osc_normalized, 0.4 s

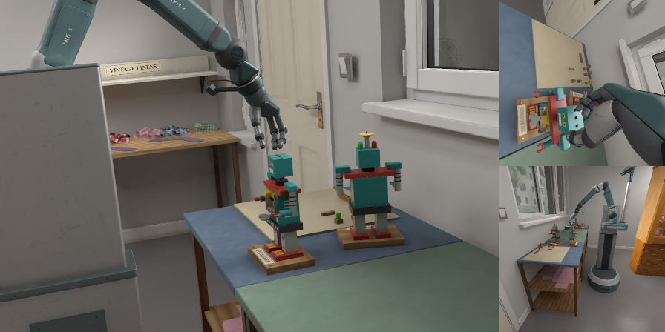R 121 -501 301, -34 2 -94, 55 -81 -21, 41, tips 15 19 124, 24 74 125, 6 74 125. Base. Camera -1183 -83 557, 94 -26 -22, -28 -96 -8

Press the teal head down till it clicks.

[-0.008, 0.016, 0.003, -0.169, -0.230, -0.357, 0.15, 0.000, 0.000, 0.000, 0.000, 0.000, 0.000, 0.000, 0.000, 0.000, 0.000, 0.000, 0.000]
